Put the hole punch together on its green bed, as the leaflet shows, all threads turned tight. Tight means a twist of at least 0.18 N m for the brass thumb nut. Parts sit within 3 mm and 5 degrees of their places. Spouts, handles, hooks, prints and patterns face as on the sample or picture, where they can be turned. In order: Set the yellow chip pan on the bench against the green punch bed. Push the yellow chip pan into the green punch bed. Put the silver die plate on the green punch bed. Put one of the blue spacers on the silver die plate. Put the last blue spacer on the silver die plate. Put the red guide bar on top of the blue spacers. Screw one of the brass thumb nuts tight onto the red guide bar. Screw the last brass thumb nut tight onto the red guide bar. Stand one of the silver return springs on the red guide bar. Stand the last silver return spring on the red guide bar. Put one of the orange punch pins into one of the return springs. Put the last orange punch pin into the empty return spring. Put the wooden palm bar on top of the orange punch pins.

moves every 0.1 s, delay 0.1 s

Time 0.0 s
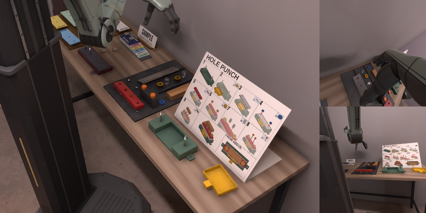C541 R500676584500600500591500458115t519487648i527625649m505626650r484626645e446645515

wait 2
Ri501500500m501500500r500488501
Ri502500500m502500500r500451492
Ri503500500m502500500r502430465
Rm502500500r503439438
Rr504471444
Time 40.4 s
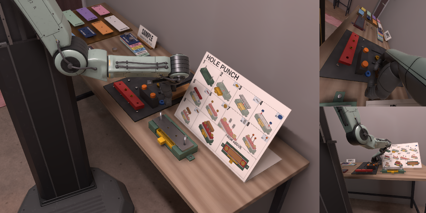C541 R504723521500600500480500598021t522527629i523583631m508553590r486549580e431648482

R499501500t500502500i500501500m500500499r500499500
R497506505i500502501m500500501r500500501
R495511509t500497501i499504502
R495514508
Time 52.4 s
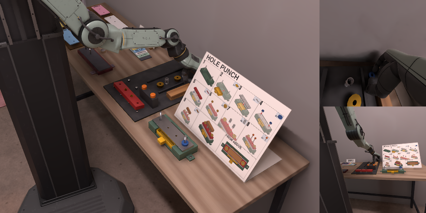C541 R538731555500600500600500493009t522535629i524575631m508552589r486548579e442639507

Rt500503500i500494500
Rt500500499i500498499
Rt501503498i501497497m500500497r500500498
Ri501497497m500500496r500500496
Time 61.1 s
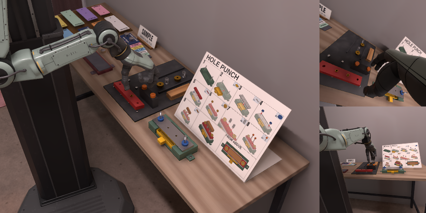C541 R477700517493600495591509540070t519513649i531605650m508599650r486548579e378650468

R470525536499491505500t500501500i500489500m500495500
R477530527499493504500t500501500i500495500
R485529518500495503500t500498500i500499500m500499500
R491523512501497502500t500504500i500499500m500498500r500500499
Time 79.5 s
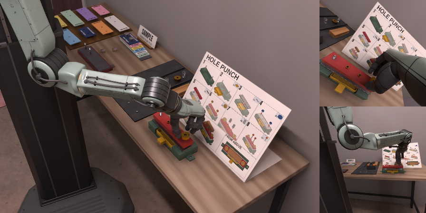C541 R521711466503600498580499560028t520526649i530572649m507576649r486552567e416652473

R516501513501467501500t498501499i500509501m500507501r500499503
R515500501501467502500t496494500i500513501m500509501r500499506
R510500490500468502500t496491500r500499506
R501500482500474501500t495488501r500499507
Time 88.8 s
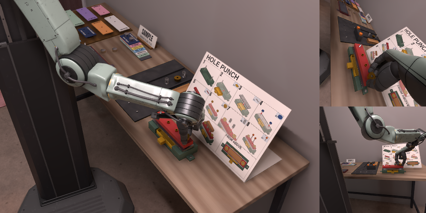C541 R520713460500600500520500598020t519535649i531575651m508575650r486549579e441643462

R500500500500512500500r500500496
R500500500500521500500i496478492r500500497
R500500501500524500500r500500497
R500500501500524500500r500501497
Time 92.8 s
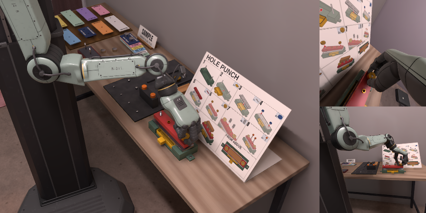C541 R520713460500600500563500422017t518537648i532573650m508574649r486551567e412652479

Rt499500500
Rt500500499i500501500m500501500
Ri500501500m500501500
Rt501498500i500503500m500503500
Rt501495500i499508500m500507500r500499503
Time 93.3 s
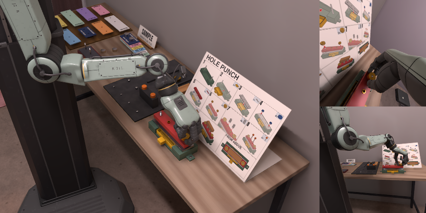C541 R521713460500600500563500422022t517533648i532574650m508576650r486551567e412652479

Rt502493501i499512500m500510500r500497507
Rt502495500i499508500m500506500r500497508
Rt502498500i500502500m500502500r500498508
Ri500499500m500499500r500500505
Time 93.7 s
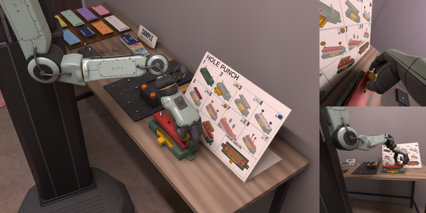C541 R521713460500600500563500422038t518528649i531585650m508585650r486549574e412652479

R500500500500499500500t501501500r500500504
R500500500500493500500
R500500500500485500500
R499500500500479500500
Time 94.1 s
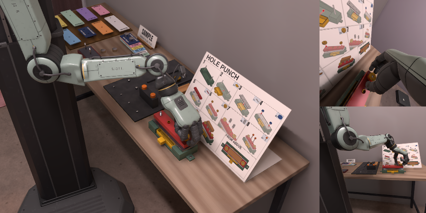C541 R521713460500600500566500425037t520528648i531584650m508584650r486548579e411653478

R499500499500475500500
R499500499500474500500
R500500500500475499500
R500500500500475499500
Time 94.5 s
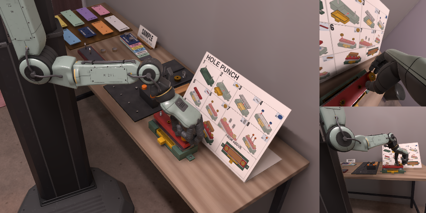C541 R521713460499600500589500454036t520528648i531584650m508584650r486548580e406653478

R500500499500476500500t499500500
R500500499500476500500
R500500500500475500500
R500500500500475500500
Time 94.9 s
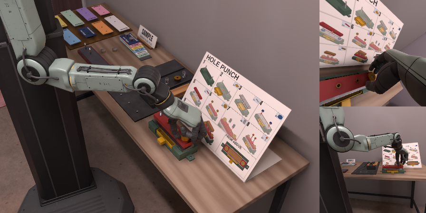C541 R521713460500600500599500490036t520528648i531584650m508584650r487548580e406653477

R499500500500474500500
R500500500500473500500
R500500499500471501500
R500500499500469501500
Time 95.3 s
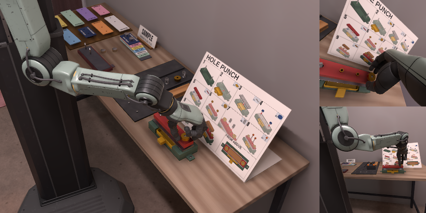C541 R520713460500600499595500530036t519528648i531584650m508584650r487548580e412652474

R500500499501467500500
R500500500501467500500
R500500500500470501500
R499500499500475501500
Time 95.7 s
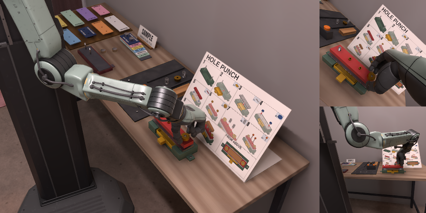C541 R521713460501600500570499572036t519528648i531584650m508584650r486548580e424650468

R500499500500481501500
R500500500500488501500
hold
hold
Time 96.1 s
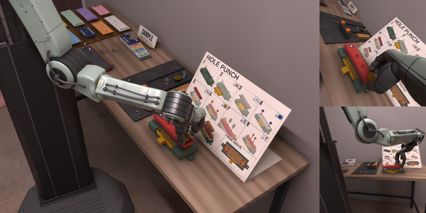C541 R521713460500600500545500589036t519528648i531584650m508584650r486548580e433647464

hold
Ri500498500m500499500
Rt500504500i500495500m500495500
Ri500495500
Ri500494500m500495500
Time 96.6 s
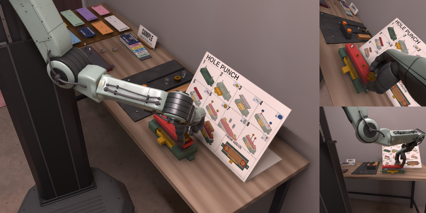C541 R520713460500600500545500589034t519529648i531582650m508583650r486548580e433647464

Rt500503500i500494500m500495500
Rt500503500i500494500m500495500
Rt500499500i500494500m500495500
Ri500499500m500495500
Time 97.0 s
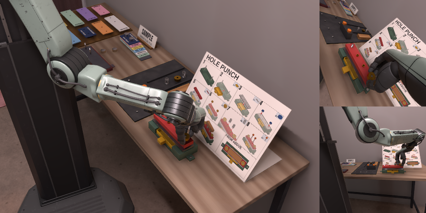C541 R520713460500600500545500589024t519532649i531575650m508576650r487548580e433647464

Rt501513497i499493498m500495498r500500499
Rt503530491i497487495m499489494r500500497
R499500499500501500500t504536487i497483493m499485492r500500496
R500500500500509500500i497483493m499484492
R500500500500519500500t503535487i497481493m500482492r500500496
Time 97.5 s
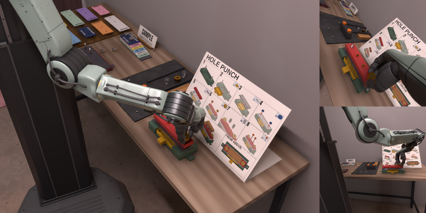C541 R520713460500600500545500589019t520535648i531573650m507574649r487548577e433647464

R500500500499523499500t504537485i496480492m499482491
R500500500499524499500t506538484m499480490r500500497
R501500499500525500500t509538484r500501497
R502499499500525500500r500501497
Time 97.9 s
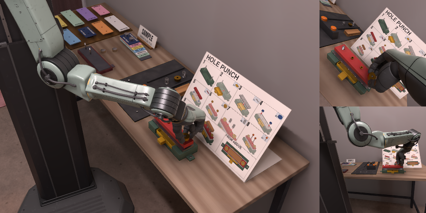C541 R520713460500600500571500570017t514536648i531571649m507574649r487548573e423650469

R502499499499524499500
R502499498499524499500t514538485r500501497
R501499498500525499500
R501499498500524499500
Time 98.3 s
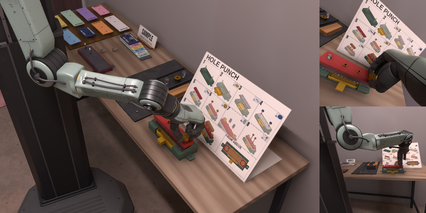C541 R520713461500600500592500539016t512537647i531570649m507574649r486549570e414652473

R502499497499516500500t518538484m499479490r500502499
R502499497499506500500
hold
Rt521538484
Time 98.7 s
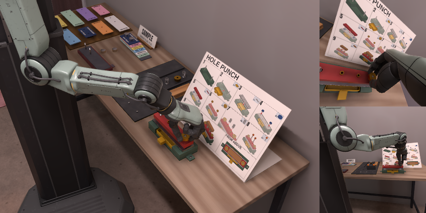C541 R520713461500600500598500518015t510537647i531569649m507574649r486551568e409653476

R502499497499502500500
R501499497499511500500
R501499497500521500500t522538484
R502499496500525500500
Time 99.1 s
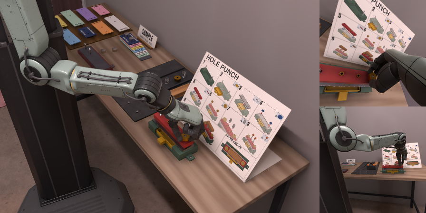C541 R520713461500600500599500512015t510537647i531569649m506574650r486552568e408653476

R501499497499525500500
R501499496499517500500t521539483i496482493
hold
Rt523539483
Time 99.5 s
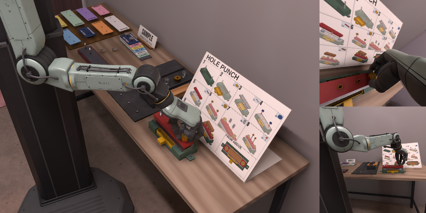C541 R520713461500600500598500481015t512537647i531569649m506574650r486552568e405653477

hold
hold
hold
Rt524539482i495482492
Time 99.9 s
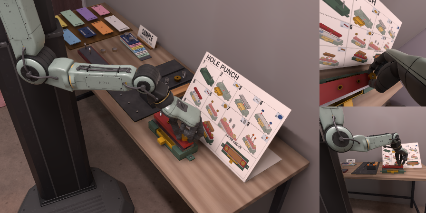C541 R520713461500600500598500481015t512537647i532569649m506574650r486552568e405653477

hold
hold
hold
Rt519537486i496483493m500480491
